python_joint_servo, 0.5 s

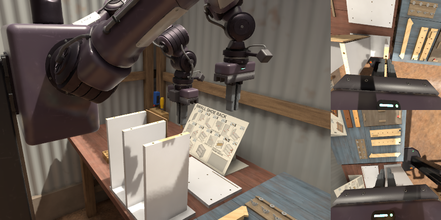R joints 150 46 -137 110 -79 35 -131, 449 -274 511, 1 0 -100, -100 -3 -1, 7. L joints 121 -2 -113 91 -65 30 6, 433 -73 409, 0 0 -100, 2 -100 0, 6. Torso joints 871. Base. Camera -72 -705 711, 54 78 -31, 82 -57 1
right.servo_j([2.614, 0.795, -2.389, 1.912, -1.378, 0.616, -2.281])
right.gripper.move(0.007)
left.servo_j([2.109, -0.038, -1.973, 1.596, -1.127, 0.525, 0.096])
left.gripper.move(0.006)
torso.move(0.871)
base.move(0.000, 0.000, 0.000)

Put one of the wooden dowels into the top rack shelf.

right.servo_j([2.613, 0.794, -2.389, 1.911, -1.378, 0.616, -2.281])
right.gripper.move(0.009)
left.servo_j([2.082, -0.043, -1.987, 1.597, -1.113, 0.497, 0.101])
left.gripper.move(0.000)
